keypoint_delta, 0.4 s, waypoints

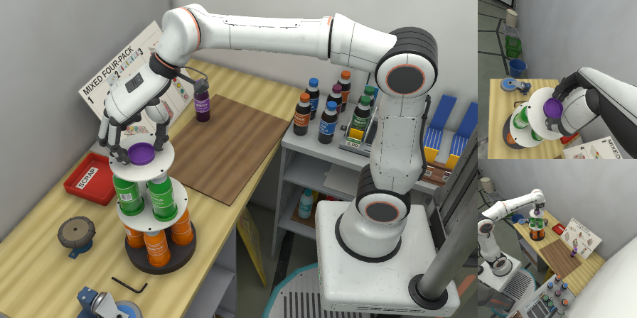R -220 734 697, -3 100 -4, -92 -4 -40, 56, tips 22 26 176, 34 104 178, 9 104 178, -15 61 80, -31 59 72. Camera 1125, 0 74 67, 100 0 0

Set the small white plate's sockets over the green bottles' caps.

R500501500513500504490500496t500492500i500508500m500507500r500499502l500499502
